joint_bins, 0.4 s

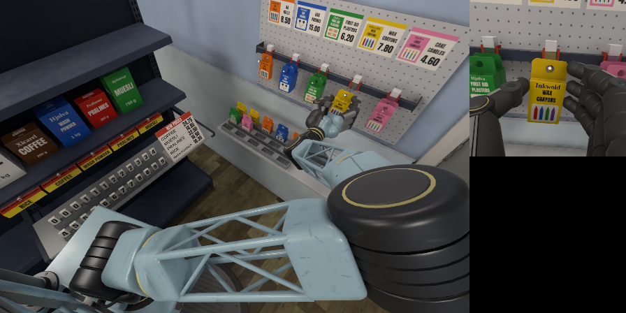R joints 80 55 57 121 -18 -59 54, 772 -405 321, 94 -34 5, -34 -94 1, 54, tips 0 -39 176, 30 35 178, 0 38 178, -30 36 178. Torso joints 544. Base. Camera 43 -285 835, 57 24 -78, 35 -94 -4

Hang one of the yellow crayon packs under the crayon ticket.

117 135 125 106 129 138 128 83 128 128 128 128 128 128 128 128 128 128 128 128 128 128 128 128
